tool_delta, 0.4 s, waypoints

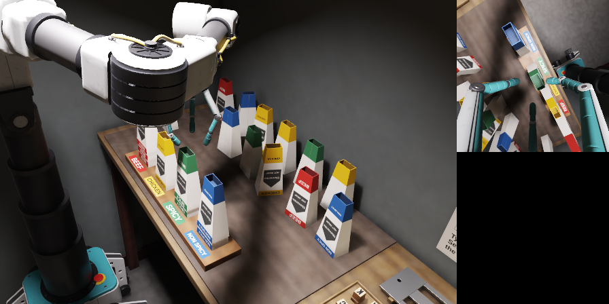R -75 550 841, -2 100 -2, -90 -1 44, 67, tips 0 -40 199, 35 20 200, -34 20 199. Base. Camera 1616, 2 58 82, 100 -3 0

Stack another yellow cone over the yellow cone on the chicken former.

R423439508501499452501t500500500i500500500m500500500 B500500500
